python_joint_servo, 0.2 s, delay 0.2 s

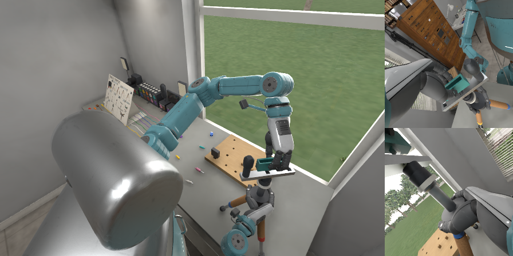R joints 50 4 -84 97 150 41 -17, 421 228 233, 8 99 -9, 100 -9 -3, 35, tips 16 21 123, 24 74 124, 6 67 124. L joints 117 56 -85 100 129 -80 -34, 421 197 429, -1 -2 -100, -12 99 -1, 15, tips 15 -31 124, 24 -61 125, 6 -62 125. Torso joints 344. Base. Camera 215 -142 863, -4 76 -65, 100 0 -6
right.servo_j([0.868, 0.076, -1.462, 1.695, 2.612, 0.716, -0.304])
right.gripper.move(0.035)
right.move_thumb(0.016, 0.021, 0.123)
right.move_index(0.024, 0.074, 0.124)
right.move_middle(0.006, 0.067, 0.124)
left.servo_j([2.050, 0.985, -1.482, 1.745, 2.249, -1.389, -0.587])
left.gripper.move(0.015)
left.move_thumb(0.015, -0.031, 0.124)
left.move_index(0.024, -0.061, 0.125)
left.move_middle(0.006, -0.062, 0.125)
torso.move(0.344)
base.move(0.000, 0.000, 0.000)

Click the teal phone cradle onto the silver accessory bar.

right.servo_j([0.869, 0.076, -1.463, 1.697, 2.607, 0.716, -0.306])
right.gripper.move(0.020)
right.move_thumb(0.014, 0.034, 0.121)
right.move_index(0.023, 0.065, 0.123)
right.move_middle(0.007, 0.063, 0.122)
left.servo_j([2.060, 0.991, -1.506, 1.754, 2.254, -1.370, -0.595])
left.gripper.move(0.000)
left.move_thumb(0.017, -0.047, 0.119)
left.move_index(0.022, -0.053, 0.123)
left.move_middle(0.006, -0.054, 0.122)
torso.move(0.343)
